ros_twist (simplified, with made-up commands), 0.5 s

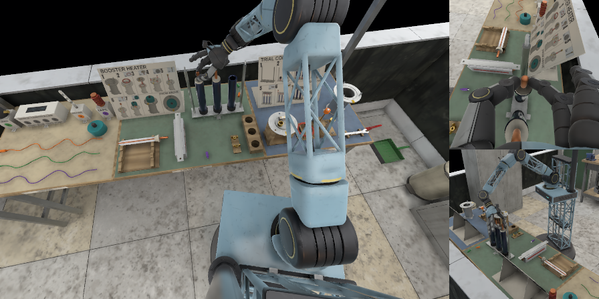R 755 433 1046, -23 70 -67, 94 33 2, 13, tips 0 -19 175, 30 97 176, 0 17 178, -30 104 173. Camera 4 211 1688, 47 6 -88, 12 -99 0

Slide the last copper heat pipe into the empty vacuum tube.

twist: {linear: {x: 0.000, y: 0.000, z: -0.002}, angular: {x: 0.00, y: 0.00, z: 0.00}}
gripper: {position: 0.020}
thumb: {thumb_x: 0.000, thumb_y: -0.005, thumb_z: 0.000}
index: {index_x: 0.000, index_y: 0.025, index_z: -0.015}
middle: {middle_x: 0.000, middle_y: 0.004, middle_z: 0.002}
ring: {ring_x: 0.000, ring_y: 0.020, ring_z: -0.014}
